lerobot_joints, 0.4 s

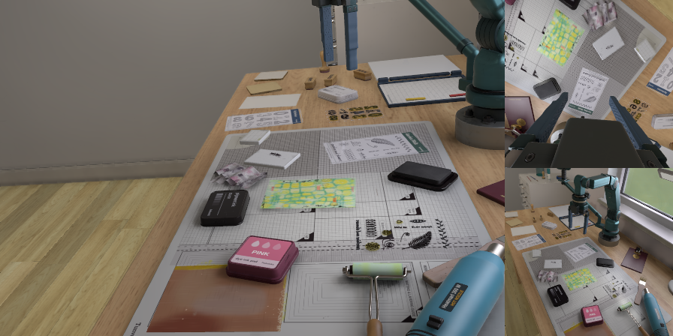R joints 6 21 70 0 89 -6, 292 -72 197, 0 0 -100, 0 -100 0, 80. Camera 712 775 412, -24 -88 -40, -94 31 -12
{"j1.pos": 6.1, "j2.pos": 21.3, "j3.pos": 69.6, "j4.pos": -0.1, "j5.pos": 89.1, "j6.pos": -6.3, "grip.pos": 100}

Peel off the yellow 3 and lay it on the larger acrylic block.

{"j1.pos": 7.6, "j2.pos": 19.5, "j3.pos": 73.8, "j4.pos": -0.1, "j5.pos": 86.0, "j6.pos": -7.3, "grip.pos": 48}
